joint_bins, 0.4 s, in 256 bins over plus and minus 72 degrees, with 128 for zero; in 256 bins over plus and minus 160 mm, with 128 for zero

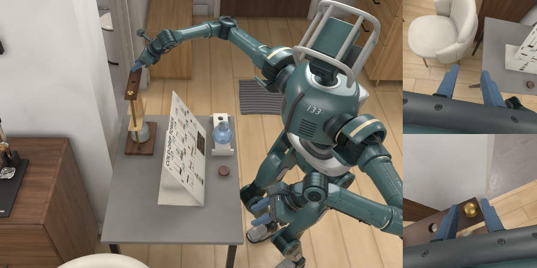R joints 103 88 -93 97 -122 74 54, 475 -611 382, 49 -46 -74, -69 -73 0, 39. L joints 98 73 -78 118 -86 67 12, 477 249 424, 53 -37 -77, -57 -82 0, 39. Torso joints 419. Base. Camera 942 691 1450, -35 -57 -74, -86 51 2

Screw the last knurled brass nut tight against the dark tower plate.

141 118 125 109 146 145 113 90 128 128 128 128 128 128 128 90 129 128 128 128
